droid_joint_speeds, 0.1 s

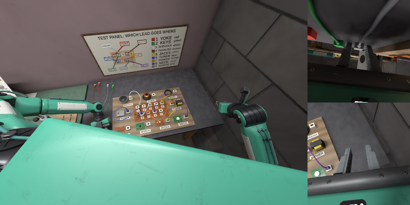R joints 0 35 -7 138 19 -86 -159, 499 -302 239, 70 0 -71, 10 -99 10, 30. L joints 49 71 -102 101 111 -73 45, 228 376 15, -69 -38 -61, 49 -87 0, 30. Torso joints 780. Base. Camera 121 14 737, 52 11 -85, 20 -98 0

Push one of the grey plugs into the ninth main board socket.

[0.00, 0.00, 0.00, 0.01, 0.00, -0.01, 0.00, 0.73, 0.00, -0.01, 0.00, 0.00, -0.01, -0.01, 0.02, 1.00, 0.000, 0.000, 0.000, 0.00]
